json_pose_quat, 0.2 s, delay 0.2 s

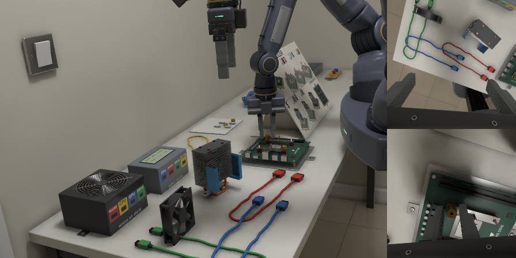R 390 -92 53, 0 0 -100, -100 -8 0, 23. L 444 303 342, 0 0 -100, 0 -100 0, 110. Base. Camera 320 1186 500, 22 -93 -31, -98 -20 -10
{"right": {"position": [0.390, -0.092, 0.053], "rotation": [0.002, -0.734, 0.680, 0.000], "gripper": 0.023}, "left": {"position": [0.444, 0.303, 0.342], "rotation": [0.000, 1.000, 0.000, -0.001], "gripper": 0.110}, "base": [0.000, 0.000, 0.000]}

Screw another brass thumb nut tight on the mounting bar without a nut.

{"right": {"rotation": [0.001, -0.964, 0.266, 0.001]}}
